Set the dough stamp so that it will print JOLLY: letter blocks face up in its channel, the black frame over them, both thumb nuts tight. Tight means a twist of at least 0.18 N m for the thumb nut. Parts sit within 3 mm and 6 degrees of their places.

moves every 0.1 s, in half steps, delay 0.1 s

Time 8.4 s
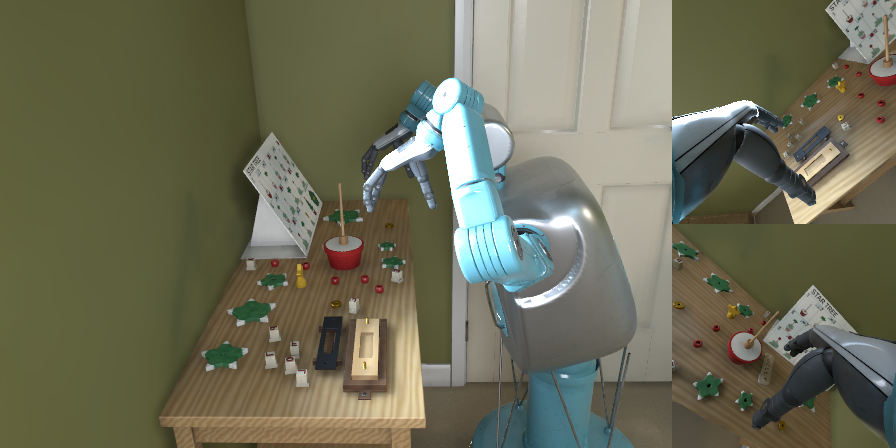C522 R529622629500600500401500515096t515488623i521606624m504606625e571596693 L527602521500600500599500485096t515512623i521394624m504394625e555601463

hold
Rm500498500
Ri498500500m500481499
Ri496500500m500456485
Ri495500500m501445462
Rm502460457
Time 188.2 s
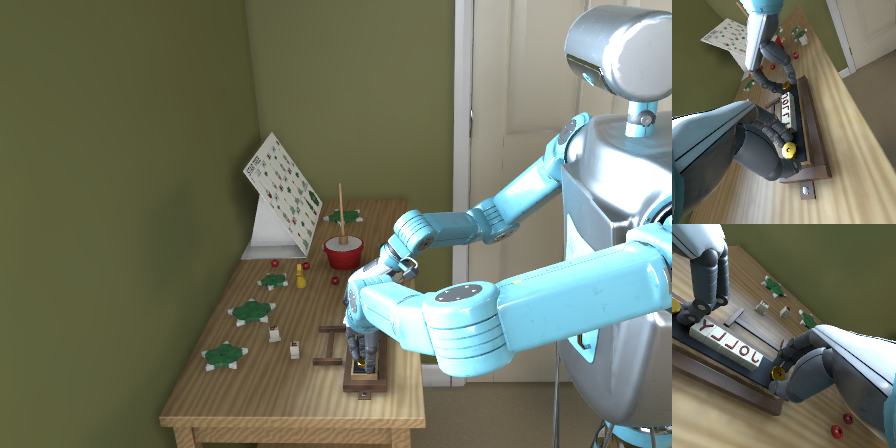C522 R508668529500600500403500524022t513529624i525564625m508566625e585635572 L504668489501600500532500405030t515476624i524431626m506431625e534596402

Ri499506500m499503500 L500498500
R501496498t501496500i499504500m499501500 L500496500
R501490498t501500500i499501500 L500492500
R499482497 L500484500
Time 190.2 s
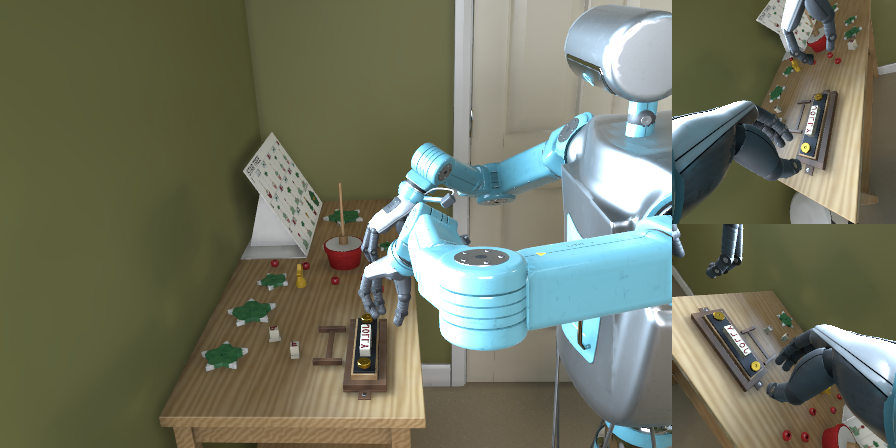C522 R521638535500600501402500481030t515524624i524569625m507569625e589619589 L516638480500600500569500427030t515476624i524431626m506431625e535579390

hold
hold
hold
hold
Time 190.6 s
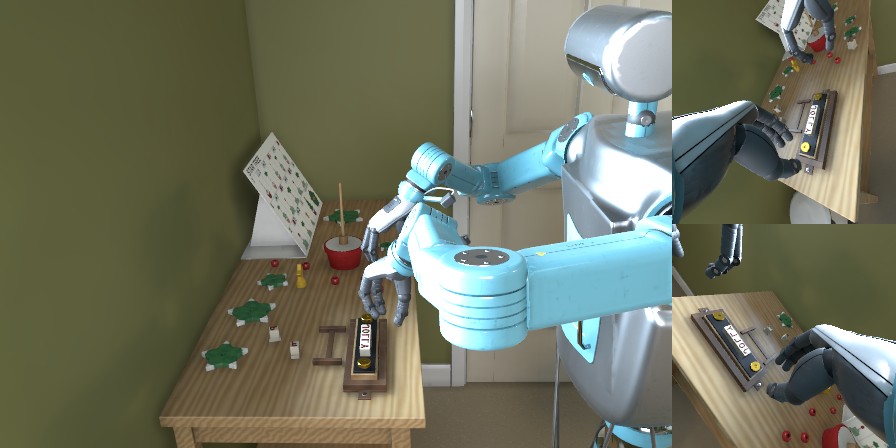C522 R521638535500600500402500481030t515524624i524569625m507569625e589619589 L516638480500600500569500427030t515476624i524431626m506431625e535579390

hold
hold
hold
hold
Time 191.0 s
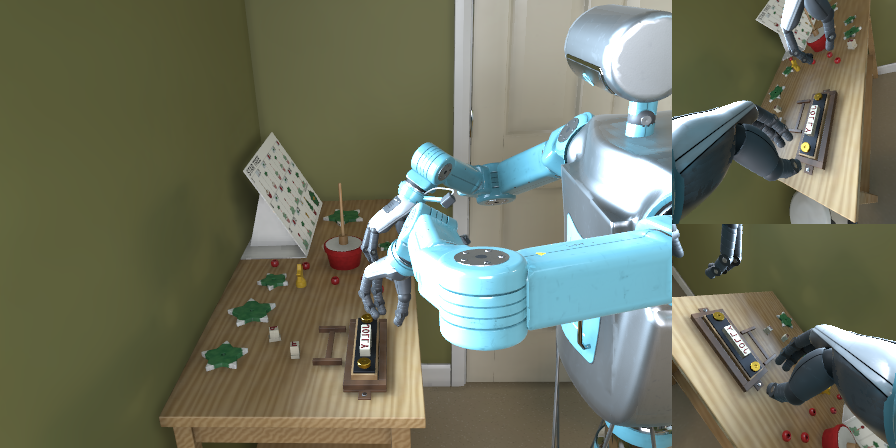C522 R521638535500600500402500481030t515524624i524569625m507569625e589619589 L516638480500600500569500427030t515476624i524431626m506431625e535579390

done
